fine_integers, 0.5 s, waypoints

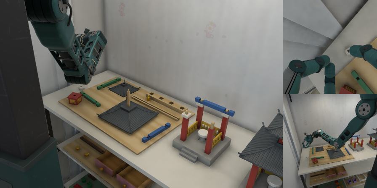R 577 310 193, 26 52 -81, -7 -83 -56, 26, tips 0 -9 153, 40 23 152, -8 4 153. Base. Camera -465 -523 732, 79 36 -50, 42 -91 2
57743,31035,19267,-25369,1954,-3097,2609,0,-889,15284,3998,2308,15234,-778,449,15310,0,0,0

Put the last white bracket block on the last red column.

58031,32065,6329,-24467,2610,-3965,2526,0,-927,15265,4020,2332,15238,-733,381,15285,-6,1,-4
